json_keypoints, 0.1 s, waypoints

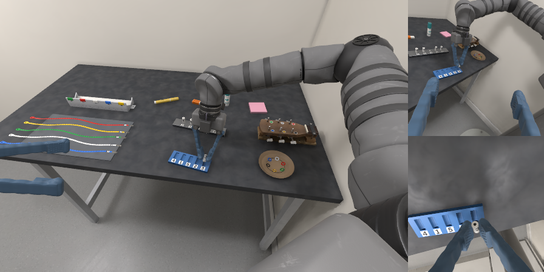R 472 -237 52, -19 18 -97, -70 -71 0, 10. L 427 108 270, -8 -91 -40, -98 -1 21, 124. Camera 92 -37 579, 63 -32 -71, -46 -89 0
{"right": {"points": [494.7, -258.8, 167.7, 483.0, -226.4, 51.8, 461.9, -247.6, 51.9]}, "left": {"points": [436.5, 217.5, 317.9, 356.4, 107.4, 285.8, 497.0, 108.2, 254.8]}}

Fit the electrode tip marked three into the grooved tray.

{"right": {"points": [494.6, -258.5, 165.5, 479.4, -229.5, 49.6, 465.3, -243.6, 49.6]}, "left": {"points": [436.6, 217.6, 318.0, 356.5, 107.5, 285.8, 497.1, 108.3, 254.9]}}
